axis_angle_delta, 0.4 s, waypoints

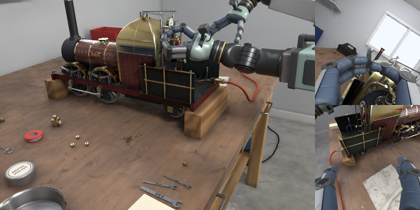R 644 -267 232, 30 75 -59, 93 -36 2, 126, tips 0 -75 146, 12 74 147, -12 74 147. L 693 107 303, 96 18 22, 5 -86 50, 3, tips 0 12 129, 12 -8 130, -12 -9 131. Camera 297 777 463, 48 -76 -44, -86 -52 -4

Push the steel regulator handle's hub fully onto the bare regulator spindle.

right position: 0.0 0.0 0.0
left position: -4.4 -8.1 -3.6; rotation: 0.51 0.61 0.60 11.3; gripper: 0.0; thumb: 0.0 -1.1 -0.7; index: 0.0 0.5 -0.2; middle: 0.0 1.1 -0.6
